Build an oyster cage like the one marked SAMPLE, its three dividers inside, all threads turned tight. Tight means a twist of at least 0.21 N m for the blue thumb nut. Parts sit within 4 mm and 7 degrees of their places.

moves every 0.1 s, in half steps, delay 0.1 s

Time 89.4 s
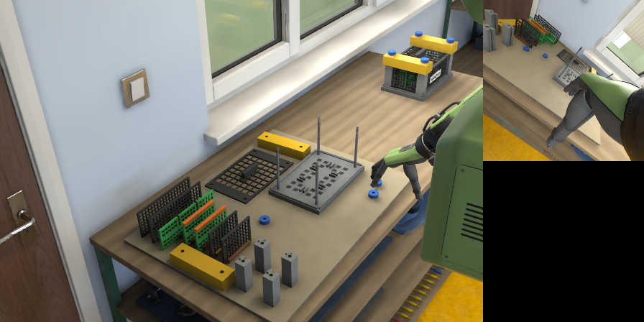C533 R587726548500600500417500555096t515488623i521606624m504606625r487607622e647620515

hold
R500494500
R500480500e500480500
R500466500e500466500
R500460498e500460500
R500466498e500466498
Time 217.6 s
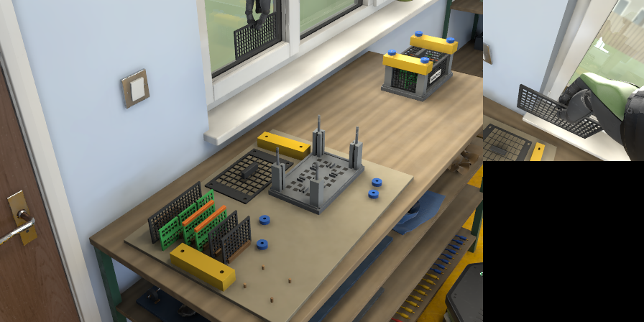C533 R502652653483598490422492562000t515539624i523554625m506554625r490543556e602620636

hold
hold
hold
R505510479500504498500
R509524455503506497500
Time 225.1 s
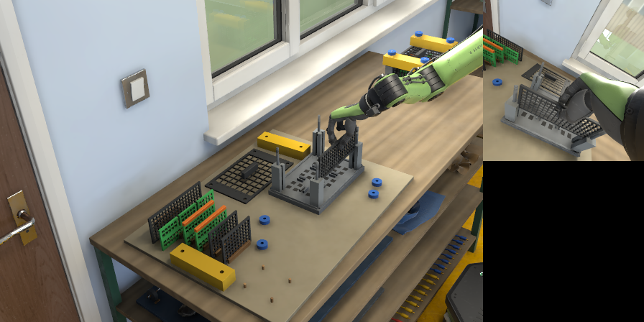C533 R555722594483598494422491562000t515539624i524554625m505554625r490543556e626702638

R500552500e502548500
R500546500e500546500
R500540498e498544500
R500532498e497542497
hold
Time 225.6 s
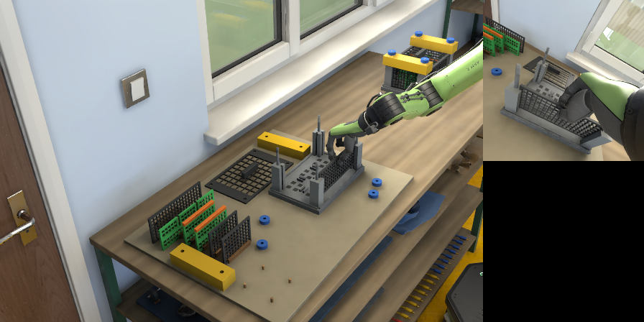C533 R555734593484598494422491561000t515539624i524554625m505554625r490543556e626714638

hold
hold
hold
hold
R500502500
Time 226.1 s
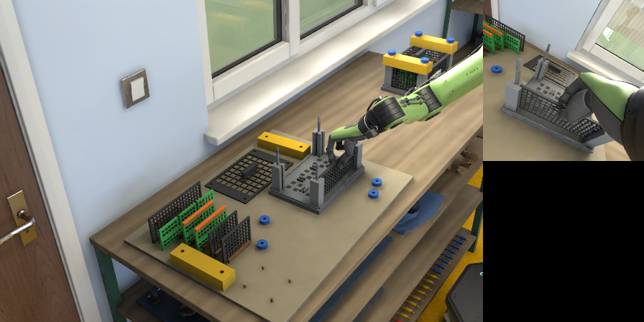C533 R555735593483598494422491562000t515539624i524554625m505554625r490543556e626714637

hold
R502504500
R502506500e500508500
R500506500e498510500
R498504500
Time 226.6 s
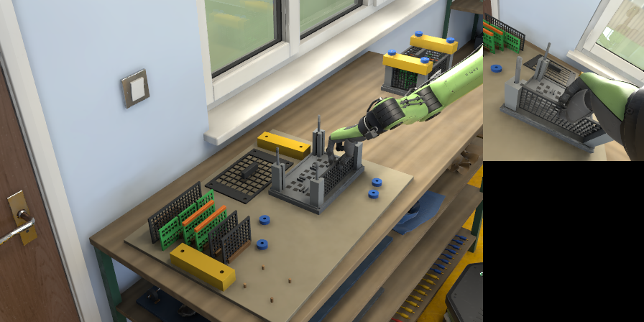C533 R556736593483598494422491562000t515539624i524554625m505554625r490543556e626716638

R500504500
hold
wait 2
R500504500t501506498i499497499m500497499
Rt500499500i500501500m500501500
Rt500498500i500502500m500502500
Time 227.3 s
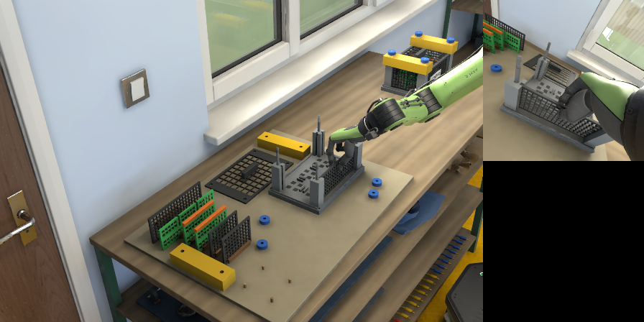C533 R556736593483598494422490562002t515538624i524555625m506555625r490543556e626716638

Rt500497500i500503500m500503500
Rt500497500i500504500m500504500
Rt500494500i500507500m500506500r500499503
Rm500505500r500498506
R500500500r500497507
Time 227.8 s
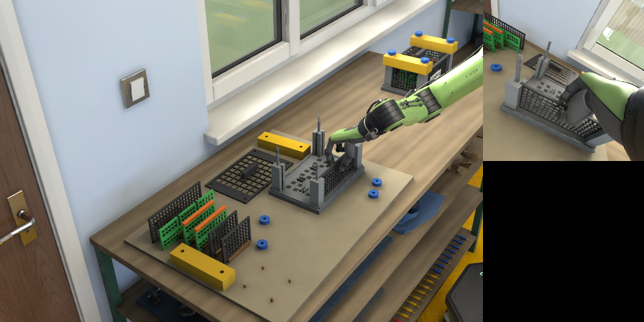C533 R556737593483598494422491562015t514532624i524562625m506562625r490542559e626716638

Rm501502500r500499506
Rr500500504
hold
hold
R500498500r500500501
R500492500
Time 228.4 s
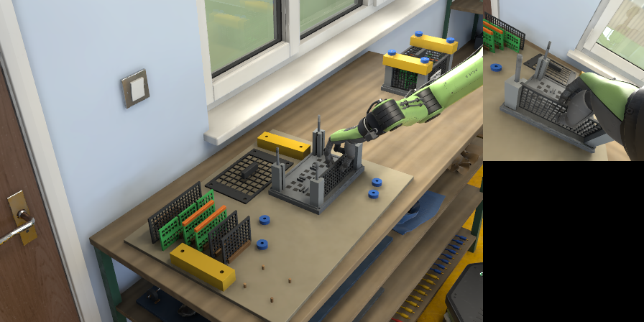C533 R555737593483598494422491562018t515531624i524563625m506564625r490541565e626716638

R500480500e500482500
R500466500e500464500
R502454500e500454500
R502446500e499452498
R500442500e497452497
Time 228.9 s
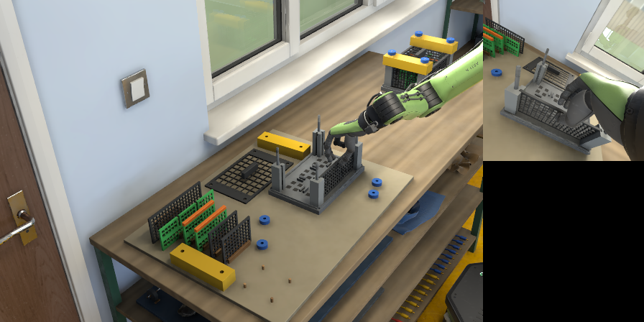C533 R556729593483598494422490562018t515531624i524563625m506564625r490540566e625707637

R500448500e498454500
R500456500e500456500
R500454500e500456500
R502456500e500456500
R502454500e500456500
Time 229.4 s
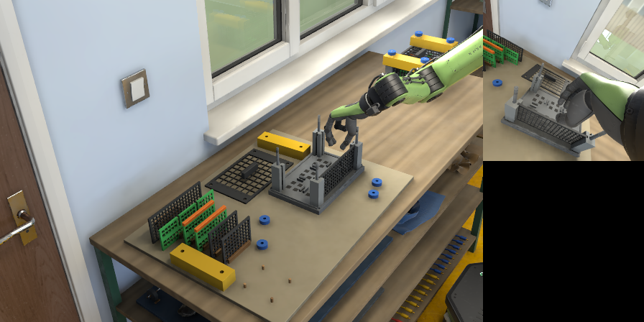C533 R555716593483598494422490562018t515531624i524563625m506564625r490540566e625695637

R500454500e500456500
R500456500e500456500
R500456500e500456500
R500456500e500456500
R500462500e502458500
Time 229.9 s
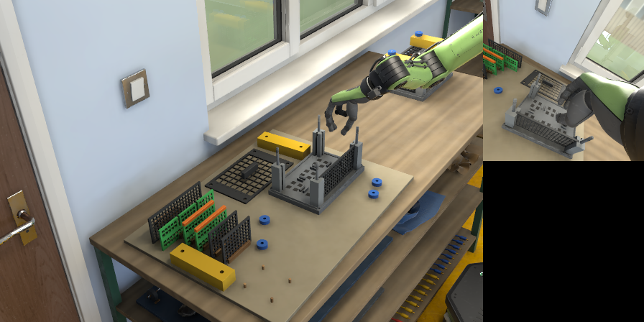C533 R555704593483598494422490562018t515531624i524563625m506564625r490540566e625683637

R500476500e503468503
R502490500
hold
hold
hold
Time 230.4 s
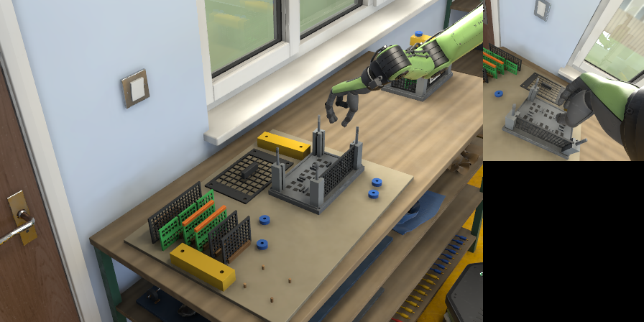C533 R556700593483598494422491562018t515531624i524563625m506564625r490540566e626679638

hold
R500498500
B504500500
B513500500
B523500500
B532500500
